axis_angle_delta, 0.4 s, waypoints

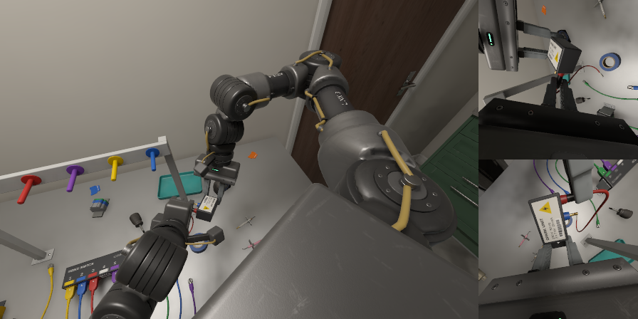R 376 -226 1060, -9 37 -92, 85 51 12, 28. L 376 -144 1098, 58 -52 -62, -27 60 -75, 9. Base. Head -46 46. Camera 107 -58 1534, 49 -50 -72, -72 -70 0

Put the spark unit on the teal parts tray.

right position: -0.2 -0.1 0.0; rotation: 0.01 0.01 1.00 1.0; gripper: 0.0
left position: -0.2 -0.1 0.0; rotation: 0.14 -0.07 0.99 0.4; gripper: 2.2
base: 0.0 0.0 0.0
